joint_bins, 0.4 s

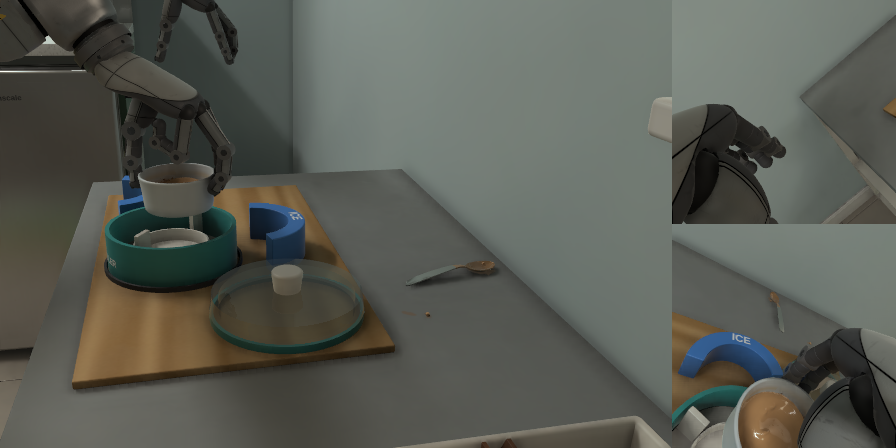R joints 129 55 -113 134 76 -69 121, 558 -93 879, 1 0 -100, 96 -27 1, 78, tips 11 4 134, 26 98 135, 7 98 135, -11 47 60. L joints 59 98 -31 129 87 -78 52, 540 389 956, 0 0 -100, -100 0 0, 104, tips 9 10 133, 25 -112 135, 6 -113 135, -11 -113 131. Torso joints 460. Base. Camera 657 -864 1118, 11 93 -36, 99 -11 2

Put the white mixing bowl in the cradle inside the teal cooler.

129 127 129 134 127 128 134 154 127 128 128 128 128 128 128 128 128 128 128 128 129 128 128 128 128 127 128 255 128 128 128 128 128 128 128 128 128 128 128 128 127 128 128 128
